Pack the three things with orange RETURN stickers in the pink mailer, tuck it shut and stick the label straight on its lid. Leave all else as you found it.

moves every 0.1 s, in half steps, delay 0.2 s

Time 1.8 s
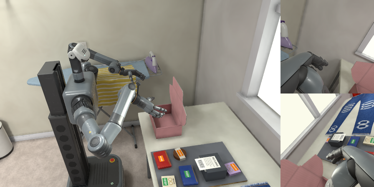C533 R517695510567547558548532418096t517487622i529606624m506607625r482607621e444688424 L485708621558552437425503433096t517513622i529394624m506393625r482393621e361652652

hold
R500496500 L500496500
R500488500e500488500 L500488500e500488500
R500476500e500476500 L500476500e500474500
R500466500e500464500 L498466501e500464500
R500458500e500458500 L498458501e497458499
R500448500e500452500 L500448500e495456498
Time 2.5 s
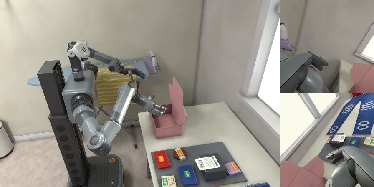C533 R517691510567547558548532418096t517487622i529606624m506607625r482607621e444685424 L486705621558552437425503433096t517513622i529394624m506393625r482393621e360650652

R499444498e503452501 L500444500e492458496
R499450498e500454500 L500450500e497456497
R500454500e500454500 L500452500e499454498
R501456502e500454500 L500456500e500454500
R500452500e500454500 L500454500e499456498
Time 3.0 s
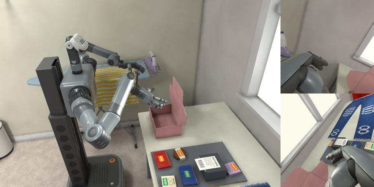C533 R517678510567547558548532418096t517487622i529606624m506607625r482607621e444673424 L485691621558552437426503433096t517513622i529394624m506393625r482393621e359638652

R500454500e500454500 L498454501e499454498
R500456500e500454500 L498456501e502452499
R500456500e500454500 L500454500e502454499
R500454500e500454500 L500452500e500454500
R500454500e500454500 L501454502e500454500
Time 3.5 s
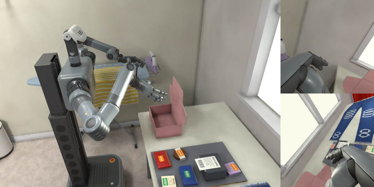C533 R517665510567547558548532418096t517487622i529606624m506607625r482607621e445660424 L485679621558552437426503433096t517513622i529394624m506393625r482393621e359626652

R498454501e500454500 L498456501e500454500
R498454501e500454500 L500454500e500454500
R500456500e499454498 L500456500e502452499
R500462500e497456499 L500462500e505450502
R500474500e495464498 L500472500e507456502
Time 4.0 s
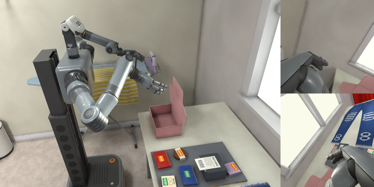C533 R517653510567547558548532418096t517487622i529606624m506607625r482607621e445648424 L486666621558552437426503433096t517513622i529394624m506393625r482393621e359614652

R500484500e497480499 L500484500e504474501
Le500492500
L500498500
hold
hold
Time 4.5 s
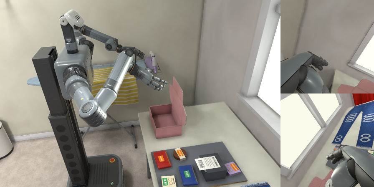C533 R517648510567547558548532418096t517487622i529606624m506607625r482607621e444640424 L485661621558552437425503433096t517513622i529394624m506393625r482393621e361605652

B500500499
B500500493
B500500484
B500500473
R501500496 L501498497e504494501 B500500464
Le506492500 B500500456
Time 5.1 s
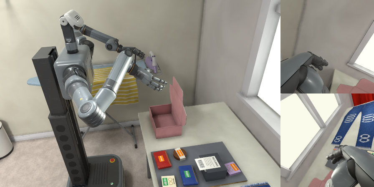C533 R517648508568547557547532418096t517487622i529606624m506607625r482607621e442640423 L487661620557552436424503435096t517513622i529394624m506393625r482393621e363605653

L501500497 B500500449
B500500442
B500500436
R497500499 B500500430
L499498498 B500500426
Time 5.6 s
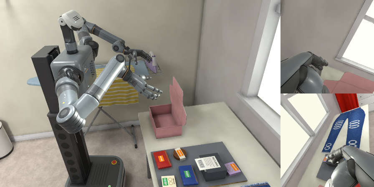C533 R509648485576547544532532411096t517487622i529606624m506607625r482607621e421640415 L499661601545552427414503449096t517513622i529394624m506393625r482393621e383603655

B500500421
R499500498 L499500498 B500500419
B500500417
B500500417
B500500417
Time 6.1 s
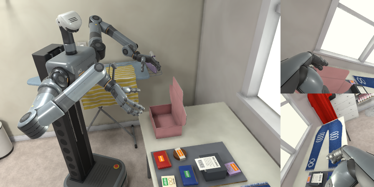C533 R488648453586547521506532405096t517487622i529606624m506607625r482607621e384640409 L511661566523552418403503474096t517513622i529394624m506393625r482393621e415603650

B500500419
B500500422
B500500426
B500500431
R501498502 B500500437
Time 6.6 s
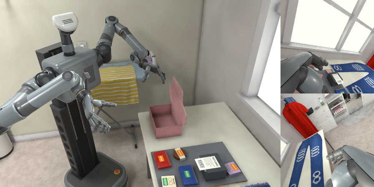C533 R457648425588547495478532408096t517487622i529606624m506607625r482607621e344640416 L513661527497552414400503505096t517513622i529394623m506393625r482393621e446602636

B500500444
B500500452
L501500502 B500500460
B500500468
R503500501 L501500504 B500500476
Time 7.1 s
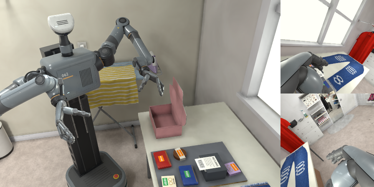C533 R429648412585547475457532415096t517487622i529606623m506607625r482607621e317640428 L506661498478552417404503527096t517513622i529394623m506393625r482393621e466602619

B500500486
R503500501 Le497516510 B501500495
L501500502 B507500503
B518500509
B531500514
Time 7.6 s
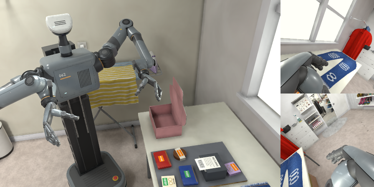C533 R419648408583547468451532419096t517487622i529606623m506607625r482607621e309640433 L502661489472552419406503534096t517513622i529394624m506393625r482393621e471604613

B542501519
B551501523
R507502495 B558501525
L503500501 B562501525
Le499490496 B565502528
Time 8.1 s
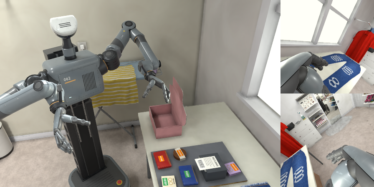C533 R436648396584547473455532416096t517487622i529606623m506607625r482607621e325640414 L515661481477552418404503529096t517513622i529394624m506393625r482393621e477605604

B565502528
B562502526
B557501522
B550501520
B540501516
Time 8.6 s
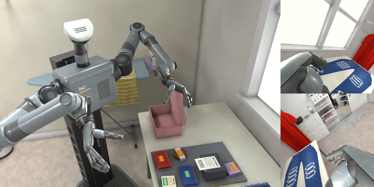C533 R472648375586547482464532412096t517487622i529606623m506607625r482607621e359640382 L542661467485552416402503519096t517513622i529394623m506393625r482393621e491604586

R493496505 L495498504 B529501513
R493496505 B518500507
B507500502
B500500505
B499500514
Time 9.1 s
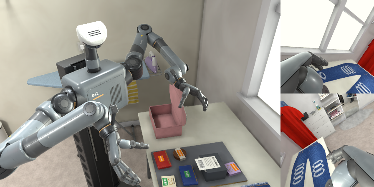C533 R494648364587547487469532410096t517487622i529606623m506607625r482607621e380640365 L558661460489552415401502514096t517513622i529394623m506393625r482393621e500604576

B500500526
B500500537
R508502499 L506502500 B500500545
Le499492496 B500500551
B500500558
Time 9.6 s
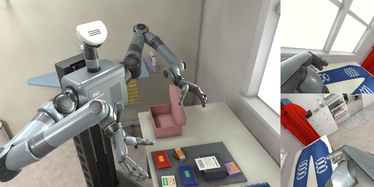C533 R500648369588547492475532408096t517487622i529606623m506607625r482607621e388640362 L558661469495552415400503507096t517513622i529394623m506393625r482393621e494604580

L497498503 B500500564
B500500570
R503500501 B500500575
B500500579
B500500581
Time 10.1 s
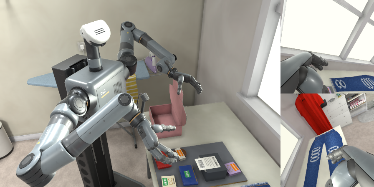C533 R525648387588547512496532405096t517487622i529606623m506607625r482607621e417640355 L559661498514552416401503485096t517513622i529394623m506393625r482393621e472602591

B500500582
B500500583
L498500501 B500500583
B500500581
B500500577
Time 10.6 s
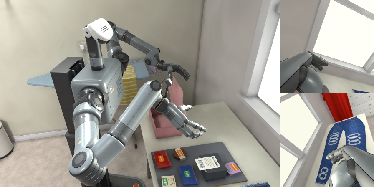C533 R551648420580547537524532408096t517487622i529606623m506607625r482607621e457640358 L550661536539552424410503456096t517513622i529394623m506393625r482393621e439602599

B500500573
B500500568
B500500562
R499500498 B500500554
Le496510501 B500500547
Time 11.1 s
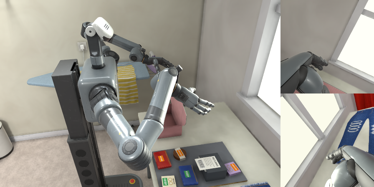C533 R564648457566547558549532419096t517487622i529606623m506607625r482607621e492640370 L531661568559552438426503433096t517513622i529394623m506393625r482393621e408601596

L501498497 B500500539
R499500498 L501498497 B500500530
B500500520
B500500511
R501500496 L503500497e493518505
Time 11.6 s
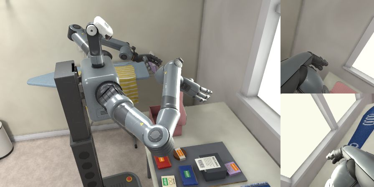C533 R567648479556547569562532428096t517487622i529606623m506607625r482607621e510640382 L516661583568552448438503421096t517513622i529394623m506393625r482393621e389603591

Le493518505
hold
hold
hold
R500500500
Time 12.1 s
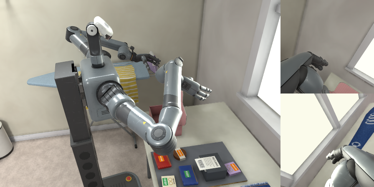C533 R567648482554547570563532429096t517487622i529606623m506607625r482607621e512640383 L515661585569552449440503420096t517513622i529394623m506393625r482393621e386605591

Rr501494501
Rr503467498
Rr505439475
Rr504444454
Rr502467450
Rr500491471
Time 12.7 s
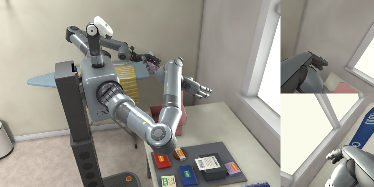C533 R567648482554547570563532429096t517487622i529606623m506607625r486559610e512640383 L515661585569552449440503420096t517513622i529394623m506393625r482393621e386605591

hold
Rr500500495
hold
R498506505503498503500
R490516514509496507500e499502503
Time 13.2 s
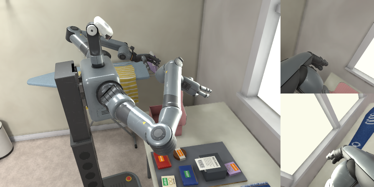C533 R567648482554547570563532429096t517487622i529606623m506607625r487540569e512640383 L515661585569552449440503420096t517513622i529394623m506393625r482393621e386605591

R483526523516494513500e497502499
R474536533522492520500e496504495
R465546543529490526500e495508498
R452552549536490534500e494510496
R441554555544492544500e492512496 Le500500500
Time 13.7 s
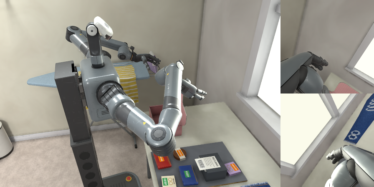C533 R563654488546542578562548438096t517487622i529606623m506607625r487540567e512641383 L515661585569552450440503420096t517513622i529394623m506393625r482393621e386605591

R431552557549494552500e490516495
R423548558555498563500e487516494
R417544558561506574500e488516496
R417534554564514583500e486516492
R422520548563520592500e486516490
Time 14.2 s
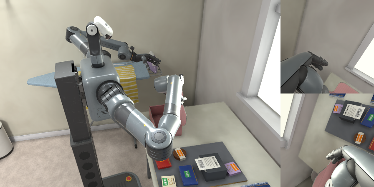C533 R544667504528520594528592472096t517487622i529606623m506607625r487540567e510645382 L515661585569552449440503420096t517513622i529394623m506393625r482393621e386605592

R432510540565526602500e482516492
R446504533564534611500e480520492
R465502521561544616500e478522491
R487504511557550620500e479518490
R506514500553556623500e478520491
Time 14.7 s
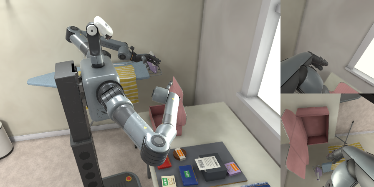C533 R527670514548497588443576533096t517487622i529606623m506607625r487540567e506649380 L515661585569552449440503420096t517513622i529394623m506393625r482393621e386605591

R523530487552562624500
R533548475546568621500
R539566460541572617500e476516492
R538586448536576610500e476514492
R530604436531580604500e474516493
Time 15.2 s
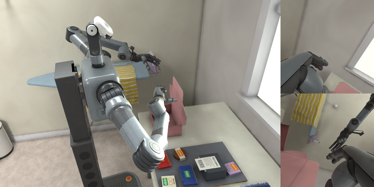C533 R532679510574538555452473584096t517487622i529606623m506607625r487540567e500654378 L515661585569552449440503420096t517513622i529394623m506393625r482393621e386605591

R517614424524582595500e476512492
R501620416518580585500e476510492
R485620412510578575500e478510493
R472612412504574564500e481510494
R462602414499568556500e483508495
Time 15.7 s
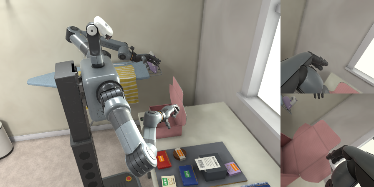C533 R536710490545586523554454570096t517487622i529606623m506607625r487540567e493657376 L515661585569552449440503420096t517513622i529394623m506393625r482393621e386605591

R455590418496560546500e483506495
R454574425492552537500e486506497
R455558435491544529500e489506498
R462544448491534522500e490504497
R471530462494524517500e491502499
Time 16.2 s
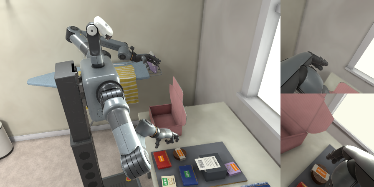C533 R524734468510599505596489526096t517487622i529606623m506607625r487540567e488659374 L515661585569552449440503420096t517513622i529394623m506393625r482393621e386605591

R481518477495514510500e496502499
R492508490497506503500e501502502
R499502498498502501500
hold
hold
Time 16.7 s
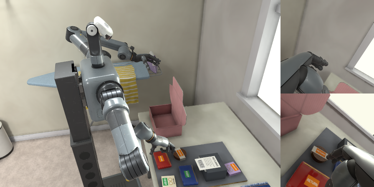C533 R518740460500600500599500511096t517487622i529606623m506607625r487540567e487659374 L515661585569552449440503420096t517513622i529394623m506393625r482393621e386605591

R500516500t500501500i500499500m500499500
R500534500
R500540500t500513503i500494502m500493501r500500498
R500534500t500504501i500497501m500498500r500499500
R498520501t500502501i500498501m500497500
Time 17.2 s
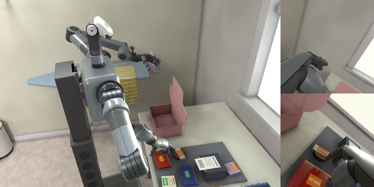C533 R518745460500600500599500511096t517488622i529605624m506606625r487540567e486662374 L515661585569552449440503420096t517513622i529394623m506393625r482393621e386605591

Rr500500501
R500500500
hold
R500500500500498500500
R503504501500496500500
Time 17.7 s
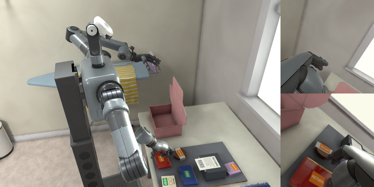C533 R517748461500600500599500511094t517492623i529602625m506602625r487540567e486664375 L515661585569552449440503420096t517513622i529394623m506393625r482393621e386605591

R503508501500492500500
R503510503500492500500
R501510502500494500500
R501512502500496500500
R501512502500496500500
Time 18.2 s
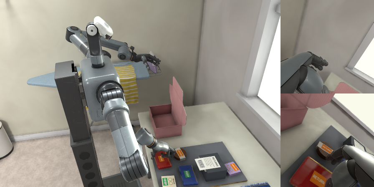C533 R518750461500600500599500516094t517491623i529602625m506602625r487540567e486664375 L515661585569552449440503420096t517513622i529394623m506393625r482393621e386605591

R503510501
R502510499500498500500
R500512500
R500512500
R500512500
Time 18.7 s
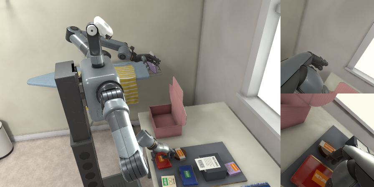C533 R518753461500600500598500518094t517491623i529602625m506602625r487540567e486665376 L515661585569552449440503420096t517513622i529394623m506393625r482393621e386605591

R500512500
R500510500
R500510500
R500512500
R500510500
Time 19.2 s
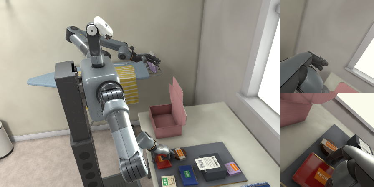C533 R518756461500600500598500518094t517491623i529602625m506602625r487540567e486667377 L515661585569552449440503420096t517513622i529394623m506393625r482393621e386605591

R500508500
R500506500
R500500500
hold
hold
hold
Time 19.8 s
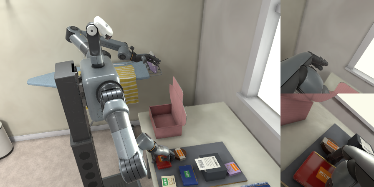C533 R518758461500600500598500518094t517491623i529602625m506602625r487540567e485669377 L515661585569552449440503420096t517513622i529394623m506393625r482393621e386605591

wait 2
Rt500501500
Rt500506500i499494500m500494500
Rt500512500i499489500m500489500
Rt500513500i499490500m500488500
Rt500512500i499491499m500488500
Rt500506500i499490500m500489500
Rt500507500i500496500m500495500
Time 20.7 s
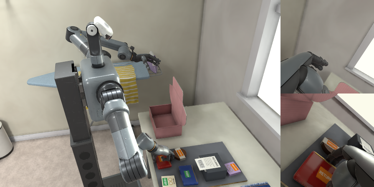C533 R518758461500600500598500518075t517501624i528593625m506594625r487540567e485669377 L515661585569552449440503420096t517513622i529394623m506393625r482393621e386605591

Ri500495500m500495500
Rt500503500i500499500m500499500
Rt500506501i500497500m500497500r500500499
Rt501511500i500495500m500495499r500500497
Rt501513500m500494499
Rr500500497
Rt501511500i500495500m500494500r500500497
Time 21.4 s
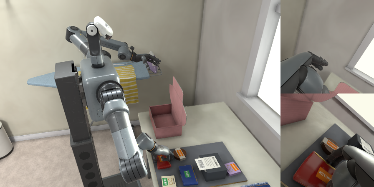C533 R518758461500600500598500518064t517506624i527587625m506587625r487540566e485669377 L515661585569552449440503420096t517513622i529394623m506393625r482393621e386605591

Rt500511500i500494500r500500497
Rt500510499m500495500r500500497
Rt500510499i500494500m500495500r500500497
Rt501508499
Rt500506500r500501497
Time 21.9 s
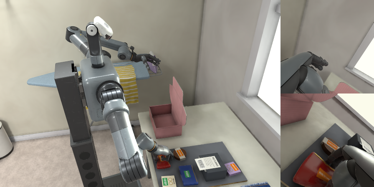C533 R518758461500600500598500518053t517512624i527582625m506583624r487540561e485668377 L515661585569552449440503420096t517513622i529394623m506393625r482393621e386605591

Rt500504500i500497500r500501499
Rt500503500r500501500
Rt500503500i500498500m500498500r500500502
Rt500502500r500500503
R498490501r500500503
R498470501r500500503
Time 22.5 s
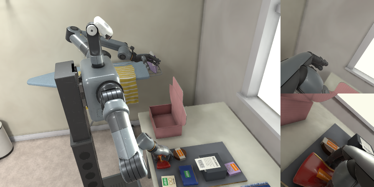C533 R518758461500600500598500518051t516513624i527581625m506581625r487541559e485668377 L515661585569552449440503420096t517513622i529394623m506393625r482393621e386605591

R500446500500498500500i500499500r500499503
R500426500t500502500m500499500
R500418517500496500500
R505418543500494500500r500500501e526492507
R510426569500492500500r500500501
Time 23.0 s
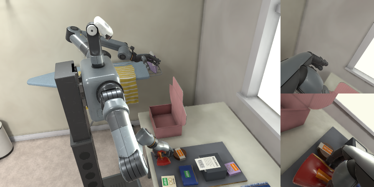C533 R518747461500600500598500519052t516512624i527581625m506581625r487540563e486663375 L515661585569552449440503420096t517513622i529394623m506393625r482393621e386605591

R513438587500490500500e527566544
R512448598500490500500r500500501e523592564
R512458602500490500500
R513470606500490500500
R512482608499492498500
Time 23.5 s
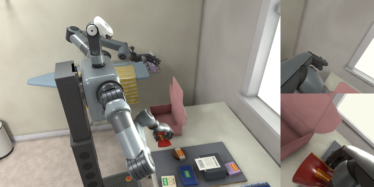C533 R521729480500600500596500526053t516512624i527581625m506581625r487540565e493673383 L515661585569552449440503420096t517513622i529394623m506393625r482393621e386605591

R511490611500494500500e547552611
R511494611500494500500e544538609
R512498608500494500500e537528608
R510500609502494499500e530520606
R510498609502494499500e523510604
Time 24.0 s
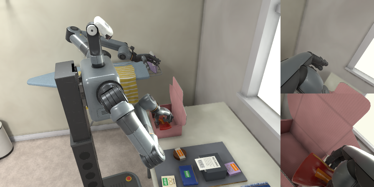C533 R524725509500600499594500533053t516512624i527581625m506581625r487540565e505690412 L515661585569552450440503420096t517513622i529394623m506393625r482393621e386605591

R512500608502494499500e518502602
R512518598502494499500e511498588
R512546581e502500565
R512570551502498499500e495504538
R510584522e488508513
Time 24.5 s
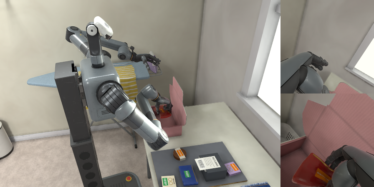C533 R527727538500600499592500538053t516512624i527581625m506581625r487540565e511692440 L515661585569552450440503420096t517513622i529394623m506393625r482393621e386605591

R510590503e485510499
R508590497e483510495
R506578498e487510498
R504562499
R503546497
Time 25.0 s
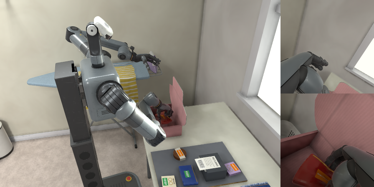C533 R529748545500600499592500539053t516512624i527581625m506581625r487540565e508694446 L515661585569552450440503420096t517513622i529394623m506393625r482393621e386605591

R501532497
R499520498
hold
hold
hold
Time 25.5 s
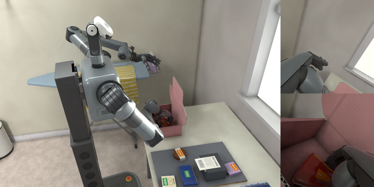C533 R530760545500600500592500539053t516512624i527581625m506581625r487540565e506695446 L515661585569552449440503420096t517513622i529394623m506393625r482393621e386605591

Rt500499500i500502500m500502500
Rt500489501i501511501m500512501r500500501
Rt501480499i502521500m500521500
Rt501479498i502521498m500521499r500500502
Rr500500501
Rm500506499
